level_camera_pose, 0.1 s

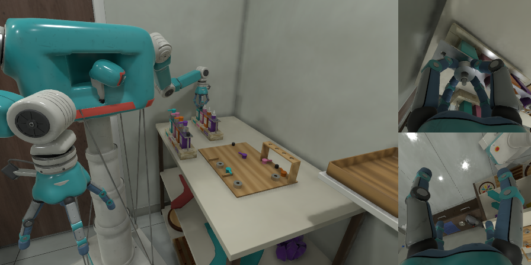R -228 328 308, 0 100 0, 75 0 66, 126, tips 0 -73 123, 72 0 123, 0 72 123, -72 0 123. L 28 400 1397, 0 100 0, 98 1 17, 32, tips 0 23 123, 23 0 123, 0 -23 123, -23 0 123. Base. Camera 542, 2 40 92, 100 -4 0
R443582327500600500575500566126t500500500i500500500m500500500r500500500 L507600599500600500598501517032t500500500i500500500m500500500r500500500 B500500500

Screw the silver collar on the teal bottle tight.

L507600599500600500600500499016t500497500i496500500m500501500r503500500
